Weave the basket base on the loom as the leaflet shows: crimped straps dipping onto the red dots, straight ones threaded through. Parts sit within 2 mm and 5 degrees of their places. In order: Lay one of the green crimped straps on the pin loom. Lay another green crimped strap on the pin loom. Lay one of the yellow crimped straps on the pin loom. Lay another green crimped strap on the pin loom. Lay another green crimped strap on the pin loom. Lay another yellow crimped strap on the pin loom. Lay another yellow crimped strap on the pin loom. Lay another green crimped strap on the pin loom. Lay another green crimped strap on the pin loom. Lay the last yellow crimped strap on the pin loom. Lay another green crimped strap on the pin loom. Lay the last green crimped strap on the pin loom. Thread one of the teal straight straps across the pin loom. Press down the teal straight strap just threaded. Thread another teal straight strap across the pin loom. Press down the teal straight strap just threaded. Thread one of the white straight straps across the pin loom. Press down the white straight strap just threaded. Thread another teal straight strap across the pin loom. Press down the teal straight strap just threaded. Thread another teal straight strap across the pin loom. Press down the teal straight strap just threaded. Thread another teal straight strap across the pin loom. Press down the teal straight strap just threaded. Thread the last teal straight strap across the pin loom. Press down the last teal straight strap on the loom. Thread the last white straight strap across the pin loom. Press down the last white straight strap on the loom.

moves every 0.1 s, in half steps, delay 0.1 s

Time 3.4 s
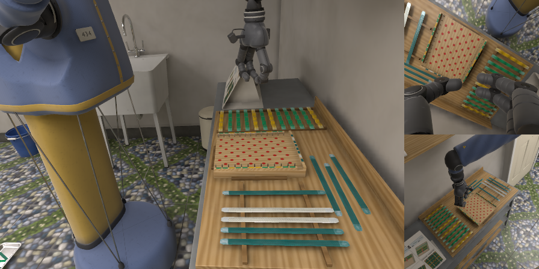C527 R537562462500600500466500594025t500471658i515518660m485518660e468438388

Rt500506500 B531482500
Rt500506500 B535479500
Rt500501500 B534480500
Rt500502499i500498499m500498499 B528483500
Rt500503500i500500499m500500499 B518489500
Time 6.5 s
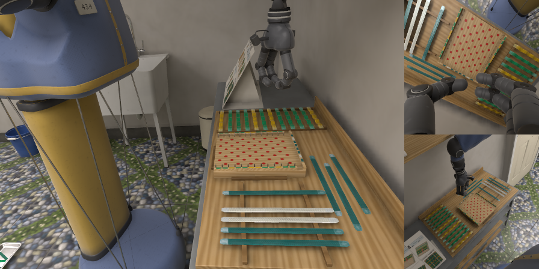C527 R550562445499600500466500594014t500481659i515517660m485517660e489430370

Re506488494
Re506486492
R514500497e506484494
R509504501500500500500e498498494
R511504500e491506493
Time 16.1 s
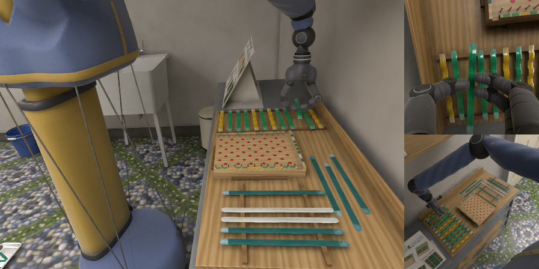C527 R583602492497599489405501532007t500485659i515514660m485514661e518473429

R470490451499604503500
R470496451501604502500
R471498453501606502500
R472500455501606502500
R472500457499604503500e474542426
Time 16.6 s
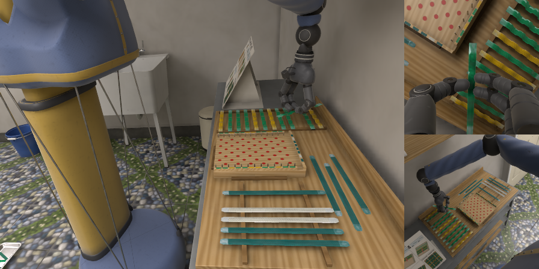C527 R576599479489599496469500595007t500485659i515514660m485514661e514480408

R475498458499602503500e469538424
R474498460501600502500e467540423
R473500459501600502500e462542420
R473502459501600502500e455546420
R472502457500600500500e454544423
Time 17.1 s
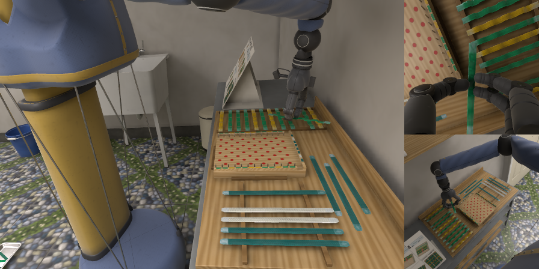C527 R569599467490599507559500581007t500485659i515514660m485514661e505490386

R469506454500600500500e450542422
R468506452500596500500e448530423
R465512449501586502500e456494428
R468512450501568502500e466468438
R474512460500538500500e474478456
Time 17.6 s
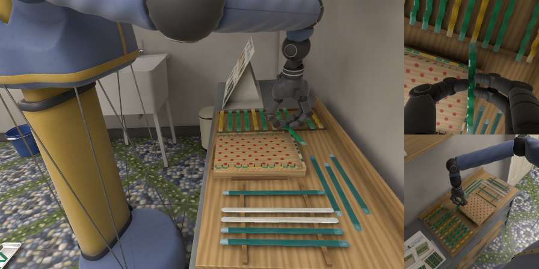C527 R562602454499599512600500507007t500485659i515514660m485514661e493497366

R481510477t500505497m500494496e479496471
R490506491
hold
R500498500
hold
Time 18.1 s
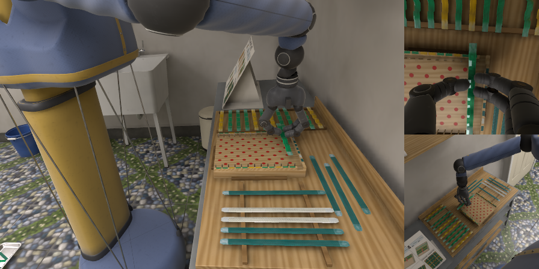C527 R558604448501599512599500490007t500485659i515514660m485514661e489494359

hold
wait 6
R499498504
hold
hold
hold
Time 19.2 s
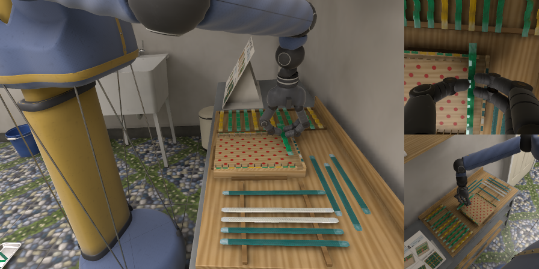C527 R558604448501599512600500490007t500485659i515514660m485514660e489494359

R498498494
R497500484500502500500
R498500475
R497502473498502501500
R499510479
R499518485499502503500
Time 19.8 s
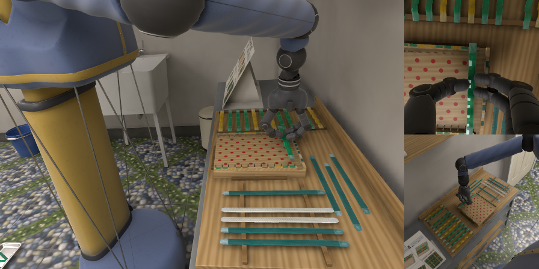C527 R558605443501599512599500489007t500485659i515514660m485514660e487494356

R498516494
R498510501
R499504503
hold
hold
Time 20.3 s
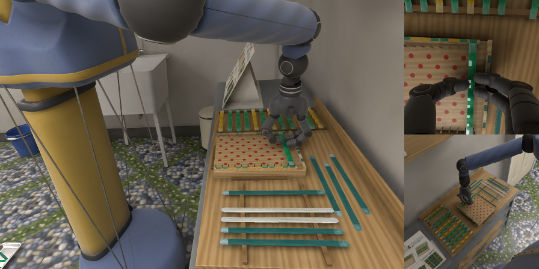C527 R558609441500599511599501488007t500485659i515514660m485514660e486496356

Rt500504499i500497499m500495498
Rt500501499i500499499m500498499
Rt500499500i500501500m500501500
Rt500498500i500503500m500503500
Rt500497500i500504500m500504500
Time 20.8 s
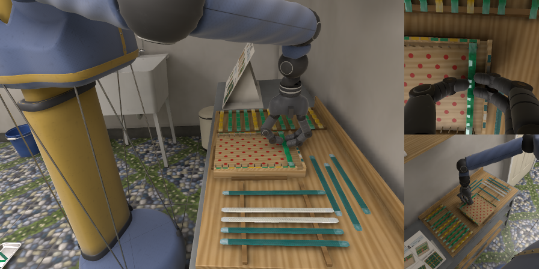C527 R558609441500599511599501488008t500484659i515514660m485514660e486496356

Rm500503500
hold
hold
R499494503
R500480506
R503464514499496498500
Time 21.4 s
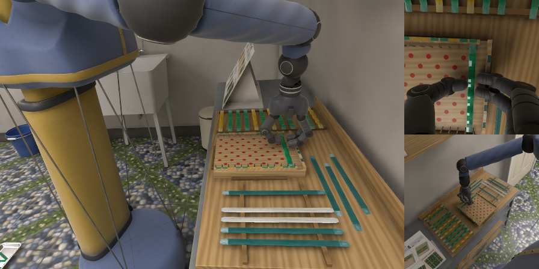C527 R558609441500599511599501488014t500481659i515517660m485518660e486496356

R510458535499470498500e525466523
R516462554499438498500
R522474562499414498500
R521488560499404498500
R520494557501400497500e551466573
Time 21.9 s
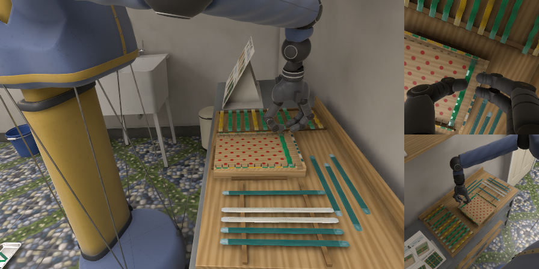C527 R561600450497599511596500527014t500481659i515517660m485518660e494488364

R516496554503400497500e545464569
R518496551503398497500e545464575
R515498550501398497500e542470579
R515496550502398499500e540466584
R515500550502398499500e537464587
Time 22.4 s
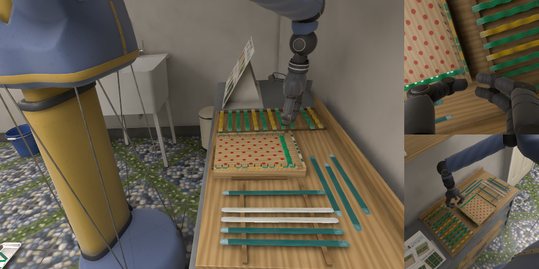C527 R566600464491599507536497593014t500481659i515517660m485518660e505478383

R518496551504398499500e537462589
R515498550502398499500
R514498552503398501500
R516500554503400501500
R518502557503398501500e522464607
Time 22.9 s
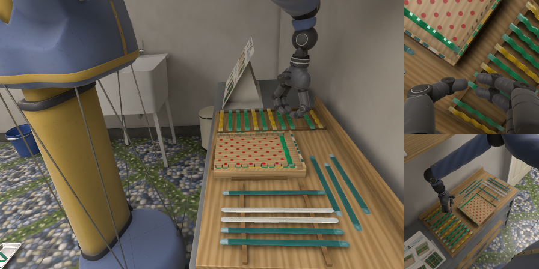C527 R570600476487599499447494584014t500481659i515517660m485518660e514468406

R519504561500400500500
R520504563500412500500
R518510564500430500500e509518581
R515510550500458500500e506534555
R509510533
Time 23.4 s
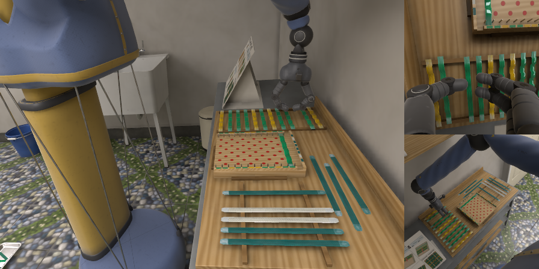C527 R576602492490599490402492518014t500481659i515517660m485518660e518463432

R503504516
R498502507
hold
hold
hold
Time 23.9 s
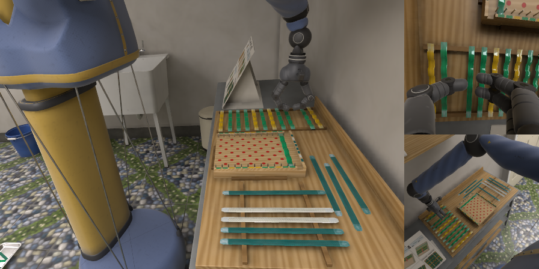C527 R577604496491599489401492511014t500481659i515517660m485518660e519466437

hold
hold
hold
R497498499
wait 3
R498510501
R498524501
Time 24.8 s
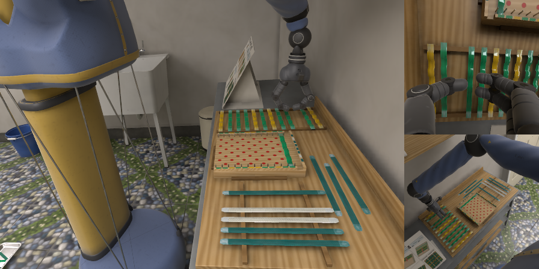C527 R577604496491599489401492511014t500481659i515517660m485518660e519466437

R498540501
R499544503e500548511
R497538503e499554504
R498522501e497540499
R497510499e497524499
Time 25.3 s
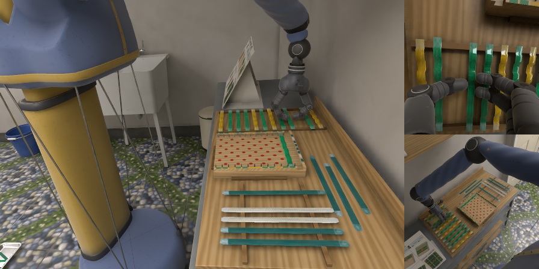C527 R577615497490599489401491511014t500481659i515517660m485518660e519475438

hold
hold
hold
Rt500506500i500495500m500495500
hold
Rt500506500i500495500m500495500
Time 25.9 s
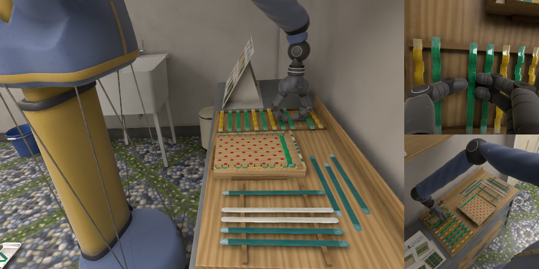C527 R577616496491599489401492511012t500482659i515517660m485517660e518477438

Rt500500499i500499499m500499499
Rt500501498i500498498m500497498
Rt500503497i500496497m500496497
Rt500505497m500496497
hold
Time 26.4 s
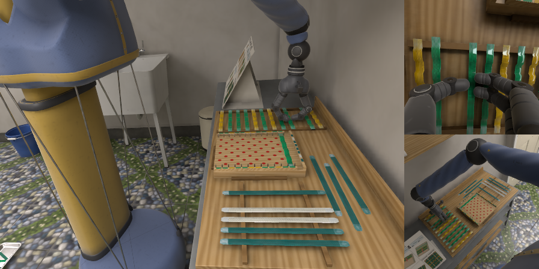C527 R577616496491599489401492511007t500485659i515514660m485515661e518477438

R498488501i500496498m500495498
R498470501
R495446491
R488424477
R478428448t500503499i500497499m500496498
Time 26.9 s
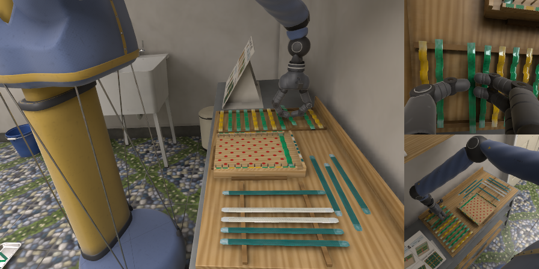C527 R577610496491599489401492511006t500485658i515514660m485515661e518473435

R465452419
R458478396
R454492391e479480397
R453498389i500499499
R454498393
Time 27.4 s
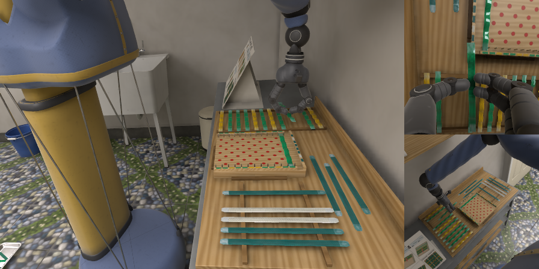C527 R568599475492599489401493511006t500485659i515513660m485514661e515462410

R455500395
R454504393
R456510399e465494417
R462516408
R470516432
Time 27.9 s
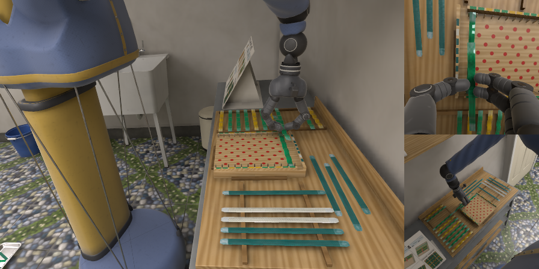C527 R557601446492599490401493511006t500485659i515514659m485514661e506459384

R481512458
R489508481
R495504493
R497500499
hold
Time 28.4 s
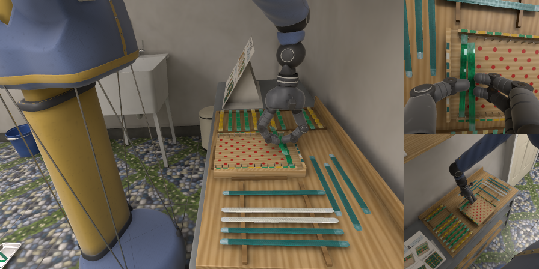C527 R552604435491599490401492511006t500485659i515514659m485514661e501460375

hold
hold
hold
Rt500502499i500499501m500496497
hold
hold
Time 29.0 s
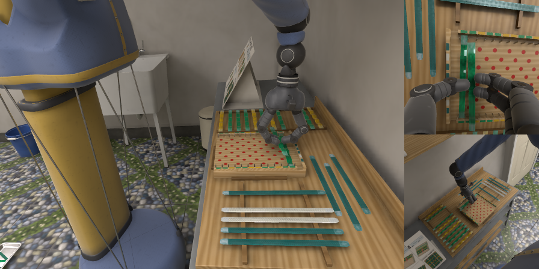C527 R552604435491599489401492511006t500485659i515514660m485514661e501460375

hold
hold
R499496504
hold
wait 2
R497502491501502496500
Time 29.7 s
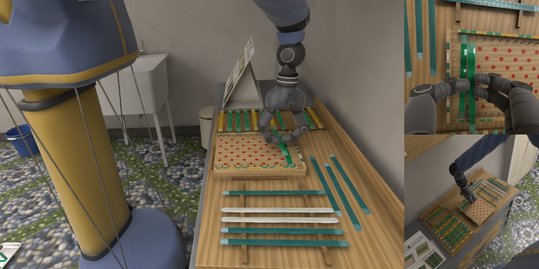C527 R552604435491599489401492511006t500485659i515513660m485514661e501460375

R497506480502504489500
R494512477503508484500
R493518481504508482500
R494518489504506486500
R497514497501504491500
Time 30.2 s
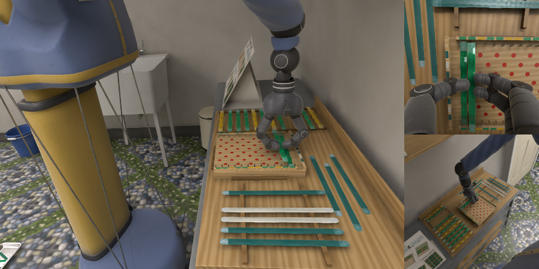C527 R552607430500600491401502516006t500485659i515513660m485514661e497462367

R499506504
hold
R499498503
hold
hold
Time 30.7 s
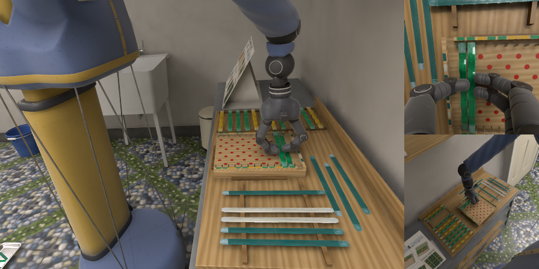C527 R552609430504600492402505517006t500485659i515513660m485514661e495463365

hold
Rt500501499m500498498
Rt500501500m500500499
Rt500498500i500502500m500502500
Rt500497500i500503500m500503500
Rt500496500i500504500m500503500
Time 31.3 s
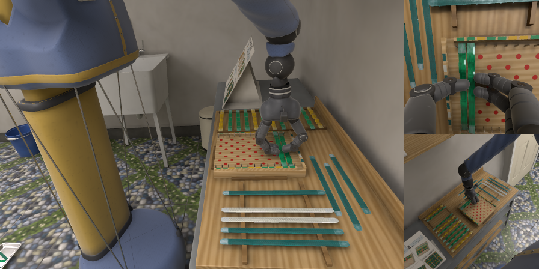C527 R552610430504600492402505517008t500484659i515514660m485515660e495464365

hold
Rt500499500
hold
R499488504
R496472508
R485458524e501474504
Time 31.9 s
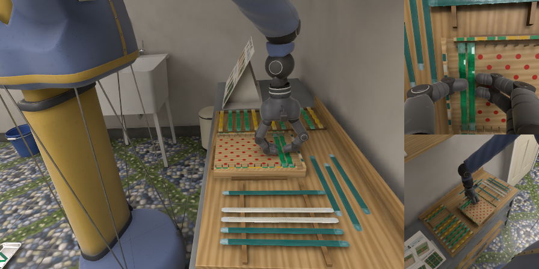C527 R552609430504600492402505517014t500481659i515517660m485518661e495463365

R469454551e507472514
R455464577498498501500e521480535
R446482595498496501500
R443492604498496501500
R441500603496496501500
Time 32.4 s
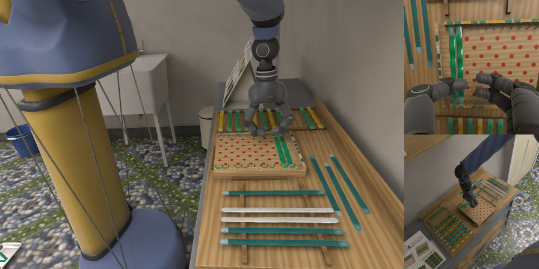C527 R543600444505600492401506516014t500481659i515517660m485518661e499457371

R441498603
R441498605499496503500e536512574
R439498604499496503500e536512585
R439498606496496501500
R441502603
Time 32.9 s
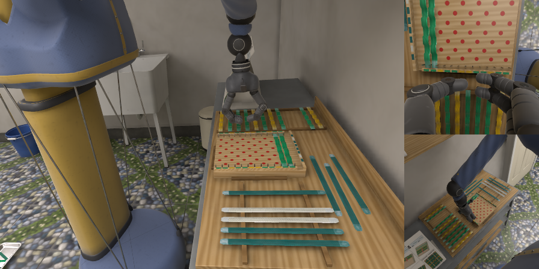C527 R528600471504599490401506513014t500481659i515517660m485518661e508460390

R442502603499496503500
R443508598499496503500m500499500
R450512587
R460512569e517520568
R473512545
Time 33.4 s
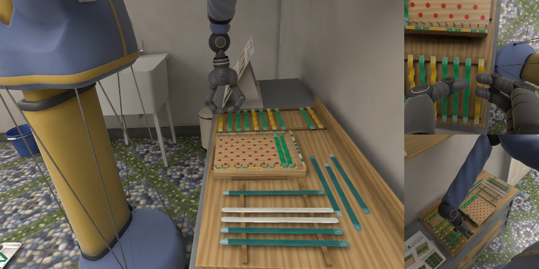C527 R514602497504599488401505510013t500481659i515517660m485517661e516466414

R487506524
R493504511
hold
hold
hold
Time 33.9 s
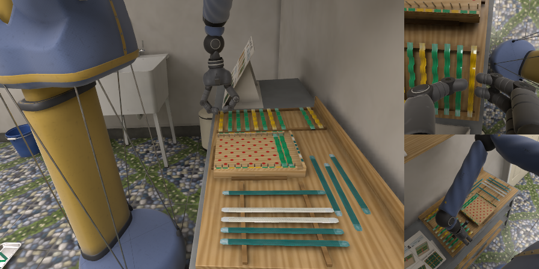C527 R510604503504599488401505510013t500481659i515517660m485517660e517468421

hold
R499512503
R498526501
R498540501
R498544501
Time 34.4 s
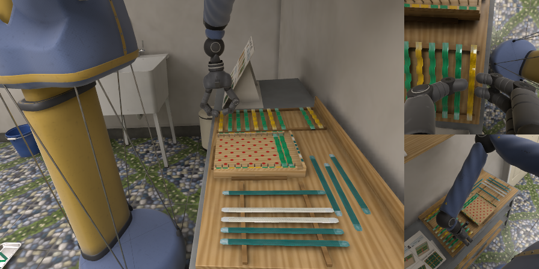C527 R510608503504599488401505510013t500481659i515517660m485517660e517470421

R498536501
R498522501
R498510501
hold
hold
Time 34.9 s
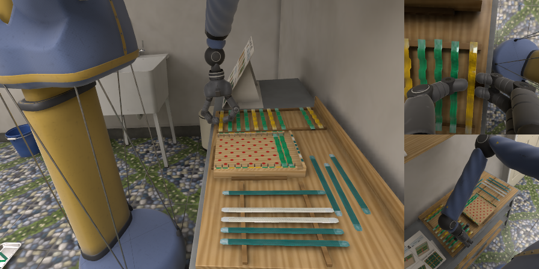C527 R510615503504599488401505510013t500481659i515517660m485517660e517476421

hold
Rt500505500i500495500m500494500
hold
Rt500505500i500495500
Rt500499499m500499499
Rt500501498i500498498m500498498
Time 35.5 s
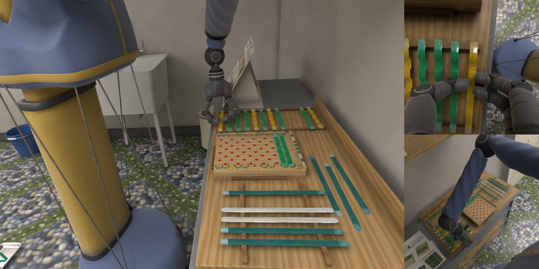C527 R510615503504599488401505510007t500484660i515514661m485513661e517476421

Rt500503497i500497497m500496497
Rt500505497i500497498m500496498
R499498503
R499488503t500506497
R499470503
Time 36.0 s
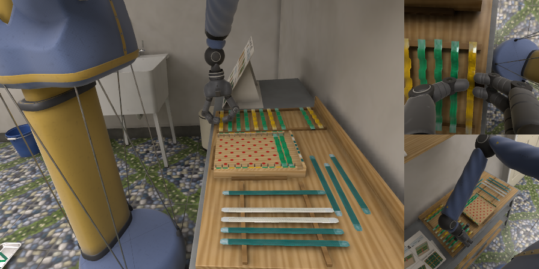C527 R510615503504599488401505510007t500484659i515513660m485513660e517476421

R506446494500510500500
R516428480498530501500e497454467
R527434463498558501500
R539456448500584500500
R544480443500600500500
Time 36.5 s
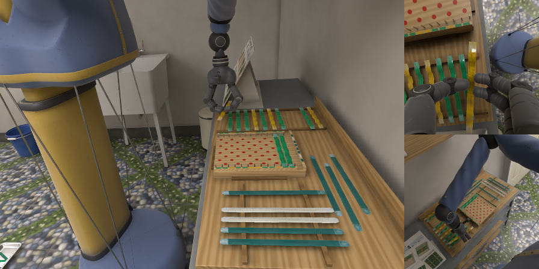C527 R514601497500599487408505538007t500484659i515513660m485513661e516468415

R544492443500604500500
R540498446498604501500e489442462
R537500449498604501500e489436468
R539494455497604499500e481488439
R534500452500604500500
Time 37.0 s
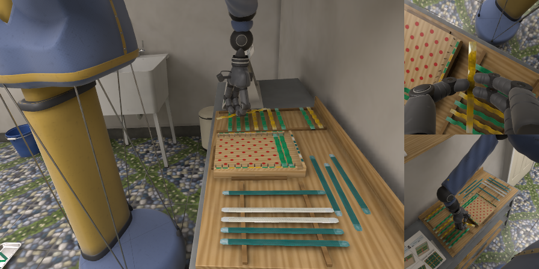C527 R525600482490599492478505597007t500484659i515513660m485513661e512462400

R537496449500604500500
R535498450500604500500e467536423
R535500450499604498500e463534424
R536500451499602498500e462536428
R537502449499604498500e458542428
